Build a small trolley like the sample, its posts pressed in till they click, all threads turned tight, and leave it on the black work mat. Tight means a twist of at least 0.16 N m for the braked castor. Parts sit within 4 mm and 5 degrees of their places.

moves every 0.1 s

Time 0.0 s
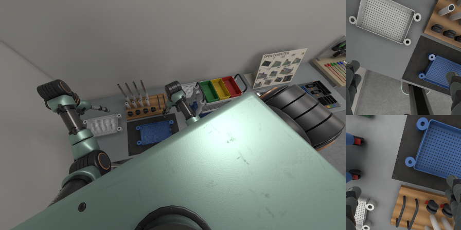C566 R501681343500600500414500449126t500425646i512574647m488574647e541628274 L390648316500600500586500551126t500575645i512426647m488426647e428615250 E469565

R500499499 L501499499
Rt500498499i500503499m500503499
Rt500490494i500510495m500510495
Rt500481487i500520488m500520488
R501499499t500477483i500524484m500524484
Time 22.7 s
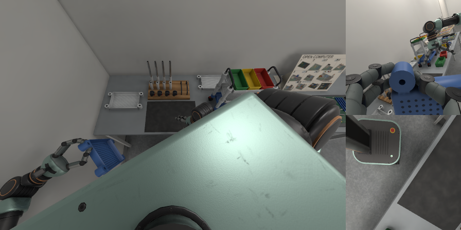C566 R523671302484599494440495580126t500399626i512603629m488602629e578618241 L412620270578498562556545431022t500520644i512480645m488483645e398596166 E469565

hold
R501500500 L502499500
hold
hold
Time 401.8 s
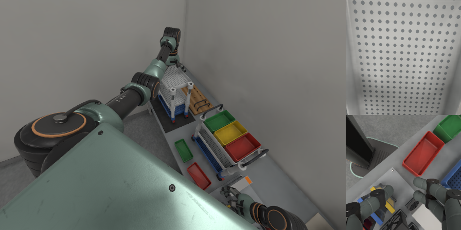C556 R560667246465591522525486596029t500476645i512523646m488523647e549620160 L499621413500600499410500457126t500589636i512413637m488413637e473580340 E533555

Lm500517508
hold
L499497498
hold
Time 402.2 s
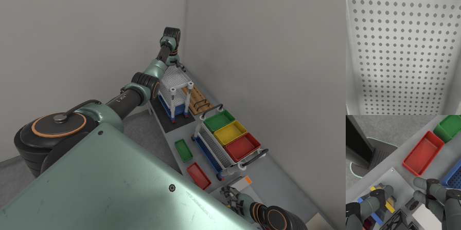C556 R560667246465591522525486596029t500476645i512523646m488523647e548620160 L499621413500600499410500457126t500589636i512413637m488412637e472581340 E533555

L499497498
hold
hold
L500499498501500500500
L500502498
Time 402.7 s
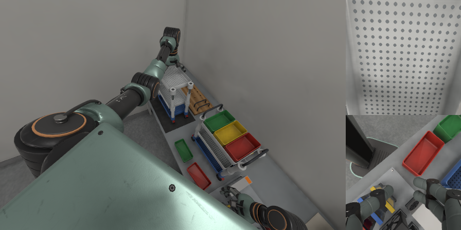C556 R560667246465591522525486596029t500476645i512523646m488523647e548620160 L499621413500600500410500457126t500589636i512413637m488412637e472581340 E533555

L500503498
hold
L500499499
hold
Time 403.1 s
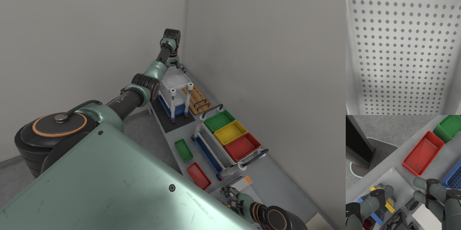C556 R560667246465591522525486596029t500476645i512523646m488523647e548620160 L499623413500600500410500457126t500589636i512413637m488412637e472582340 E533555

hold
hold
L499498498
L499501498t500476511i500518508m500516508
L499503498
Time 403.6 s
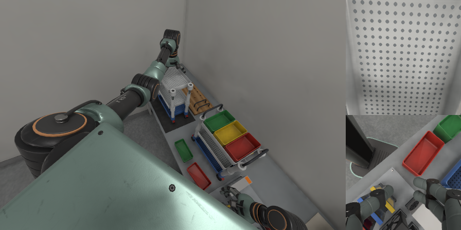C556 R560667246465591522525486596029t500476645i512523646m488523647e548620160 L499624413500600500410500457126t500589636i512413637m488412637e472582340 E533555

L500503498
L500498498
hold
hold
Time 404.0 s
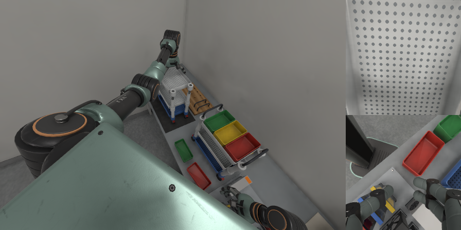C556 R560667246465591522525486596029t500476645i512523646m488523647e548620161 L499624413500600500410500457126t500589636i512413637m488412637e472582340 E533555

L499498499
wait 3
L500498499
hold
L500499500501501500500
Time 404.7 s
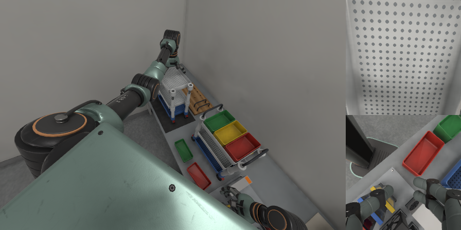C556 R560667246465591522525486596029t500476645i512523646m488523647e548620160 L499624413500600500410500457126t500589636i512413637m488412637e472582340 E533555

hold
L499499499500500500500
L498498498
hold
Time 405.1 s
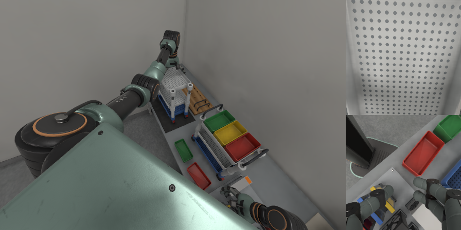C556 R560667246465591522525486596029t500476645i512523646m488523647e548620160 L498625413500600500410500457126t500588636i512412637m488412637e472582339 E533555

L499499496
L500499496
L501500496
L502500498
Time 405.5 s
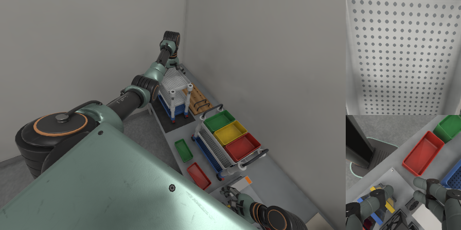C556 R560667246465591522525486596029t500476645i512523646m488523647e548620160 L499625413500600501410500457126t500588636i512412637m488412637e472583339 E533555

L502500498
L502499499
L501499499
L500499499
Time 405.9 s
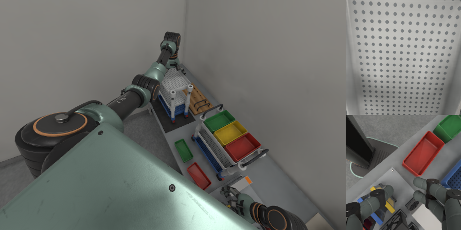C556 R560667246465591522525486596029t500476645i512523646m488523647e548620160 L499626413500600500410500457126t500589636i512412637m488412637e472583339 E533555

L500499500
L500500499
L499499498
hold
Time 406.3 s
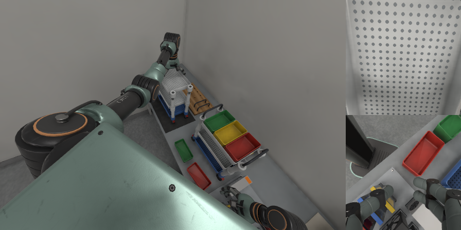C556 R560667246465591522525486596029t500476645i512523646m488523647e548620160 L499627413500600501410500457126t500588636i512412637m488412637e472583339 E533555

L499498498
hold
hold
L500502498
L500506498
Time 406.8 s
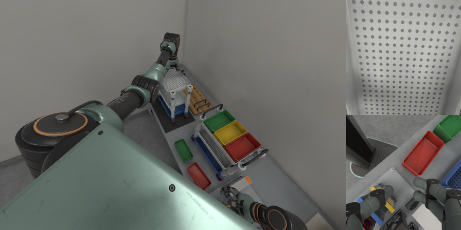C556 R560667246465591522525486596029t500476645i512523646m488523647e548620160 L499627413500600501410500457126t500588636i512412637m488412637e472583339 E533555

L500510498
L500511498
L499510498
L500506498
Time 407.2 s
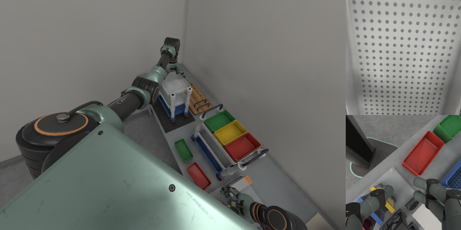C556 R560667246465591522525486596029t500476645i512523646m488523647e548620160 L499632413500600500410500457126t500588636i512412637m488412637e472585338 E533555

hold
L500499498
hold
Lt500477510i500520509
E498500
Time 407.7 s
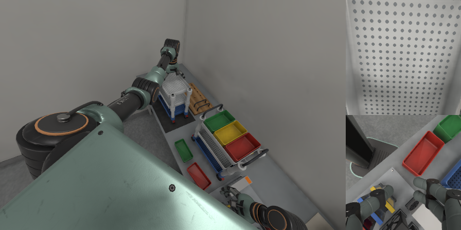C556 R560667246465591522525486596029t500476645i512523646m488523647e548620160 L499634413500600500410500457126t500588636i512412637m488412637e472585338 E533555

E481500
E452500
E420500
E400500
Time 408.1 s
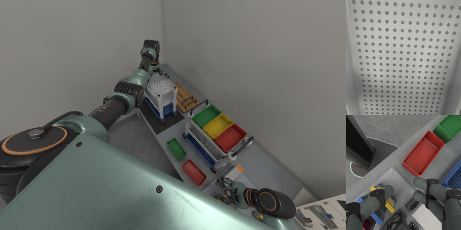C556 R556667258461591514505486599029t500476645i512523646m488523647e562620171 L463634409500600500420500440126t500588636i512412637m488412637e451585330 E522555

E401500
E423500
hold
hold
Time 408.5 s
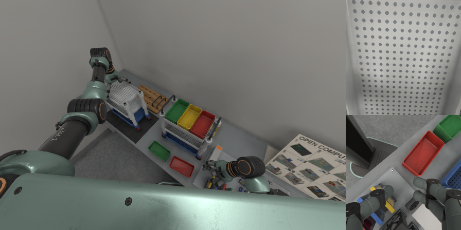C556 R545667273458591502475486596029t500476645i512523646m488523647e577620193 L411634389500600500442500418126t500588636i512412637m488412637e423585311 E504555

hold
hold
hold
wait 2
R509499505500503498500t500491500i500509500m500509500 Lt500489506i500510505m500508504
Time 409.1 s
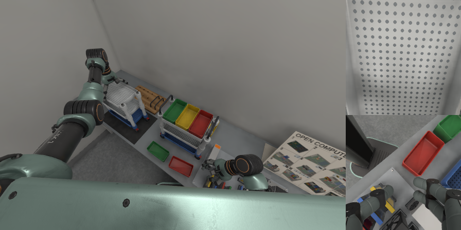C556 R545667274458591501473486595029t500476645i512523646m488523647e578620194 L408634388500600500443500418126t500588636i512412637m488412637e422585310 E503555

R519499513500505496500t500483500i500517500m500517500 Lt500499500i500500501m500500501
R530499523499508495500t500476500i500524500m500525500 L501498499t500502499i500498499m500498499
R535498530499511494500t500473500i500527500m500528500 L501496499t500502498i500497499m500498498
R538497536499512494500t500472500i500528500m500529499 L501488499t500503497i500497498m500497497
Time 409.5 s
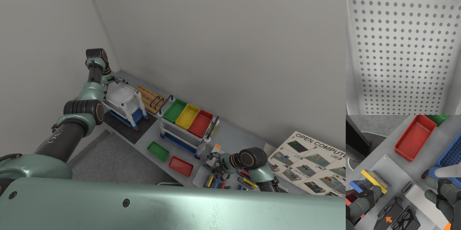C556 R555667283465594504483489598075t500453646i512545647m488545647e591619203 L408634388500600500443500418126t500591634i512410636m488409636e422585310 E503555

R537497540499513494500t500471500i500528500m500528499 L500477499t500508493i500491495m500490494
R535496543500513495500t500476497i500527495m500527495 L497466499504500500500t500510492i500490494m500489493
R533496543500513496500t500477491i500524491m500524491 L495461499509499501500
R527496538500511497500t500485492 L496471493513498500500i500496497
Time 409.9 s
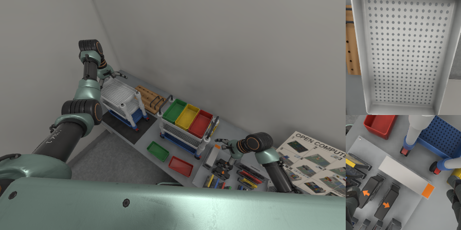C556 R570666300473596509500491600126t500422643i512578644m488578644e601618217 L407622389499600506444505418126t500600627i512400630m488399630e420585309 E503555

R523496534500509498500t500490494 L498481487516497499500
R520497531501508498500 L501491481516497499500t500501499i500499499
R521497535501509498500 L510498472514497498500i500499499
R521499542500511499500 L520505462511498496500
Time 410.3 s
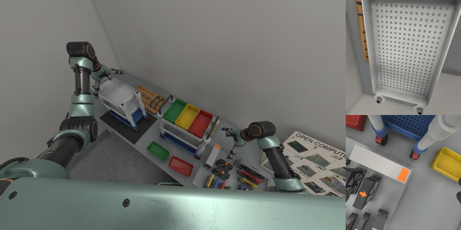C556 R579665315476596512513491599126t500412637i512587639m488587638e602620230 L409617382499596528447523418126t500602626i512398629m488399630e413600297 E503555

R519501548500512500500 L527511457508498495500
R515503553500513500500 L531515456505498494500
R508506554500513501500 L532517456502498494500
R502510554499513502500 L531519456500498494500
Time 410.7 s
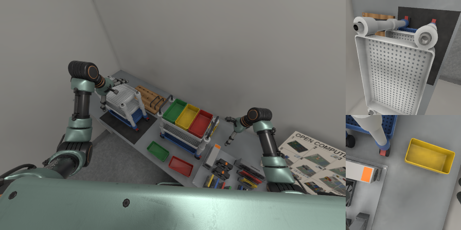C556 R585666336478596515530492595126t500412637i512587639m488587638e595622249 L420622365505593536452534419126t500602626i512398629m488399630e408613279 E503555

R496516552499513503500 L529521455498497494500
R492523549499514504500 L527523455497497494500
R487530538499513505500 L523524456496497495500
R483535526500512505500 L521525455495497496500
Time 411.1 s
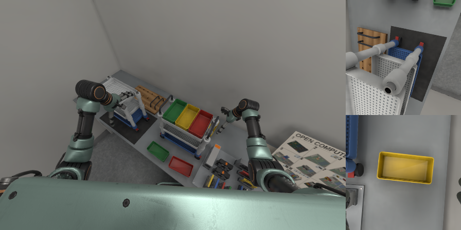C556 R583673354475595516546496589126t500412637i512587639m488587638e585620267 L431630349509593535457535417126t500602626i512398629m488399630e408621263 E503555

R483533514500510504500 L519527454494496496500
R486525505500508503500 L517527454493496496500
R491514501 L515528454493496497500
R497506499501502501500 L513529454492495498500
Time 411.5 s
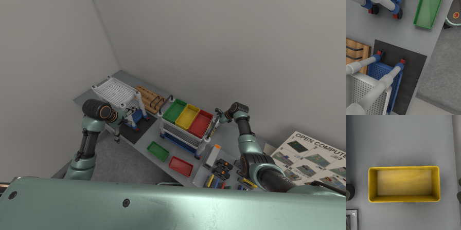C556 R577686360472594519557501582126t500412637i512587639m488587638e579619271 L439643329513596526464529411126t500602626i512398629m488399630e412626247 E503555

L511529453492495498500
L510529453492495498500
L509529454492495498500
L509529453492495498500
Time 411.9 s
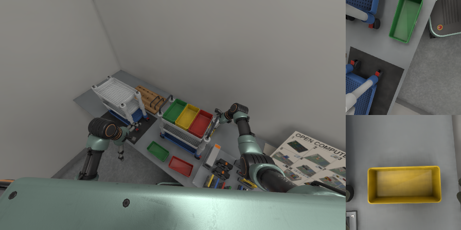C556 R577686360471594520557500582126t500412637i512587639m488587638e579619271 L443654312514597518471521407126t500602626i512398629m488399630e417628228 E503555

L508529453492495498500
L508528453493495498500
L508527455493495498500
L507524458494495499500
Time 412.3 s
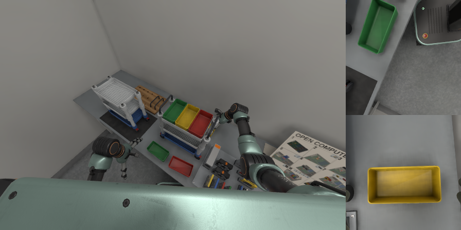C556 R577686361472594520557500582126t500412637i512587639m488587638e579619272 L447667291516598508479511403126t500602626i512398629m488399630e423624210 E503555

L505521465494496499500
L504515475496497499500
R499499500 L502508486
L500502494499499500500
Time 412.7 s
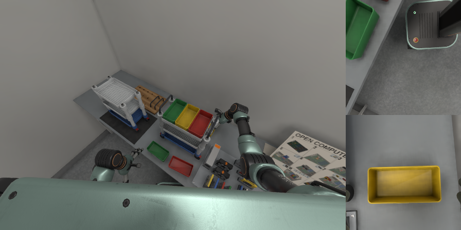C556 R577686361471594520557500582126t500412637i512587639m488587638e579619272 L448674281517599503484506401126t500602626i512398629m488399630e427620200 E503555

hold
hold
hold
L500500499
R499502499
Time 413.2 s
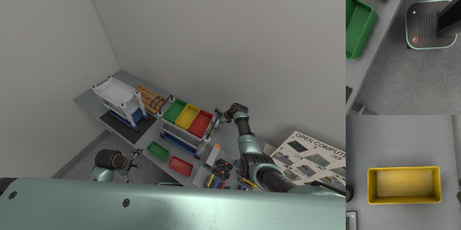C556 R577686361472594520557500582126t500412637i512587639m488587638e579619272 L448674280516599502484505401126t500602626i512398629m488399630e427620200 E503555

R498509500500501499500
R497516501500502499500
R497520501
R499520500500501500500
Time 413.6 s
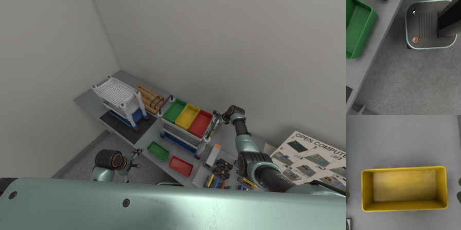C556 R576692361473594520559500581126t500412637i512587639m488587638e578619273 L448674280516599502484505401126t500602626i512398629m488399630e428620200 E503555

R500518499
R500513499 L500499499
hold
R499501499
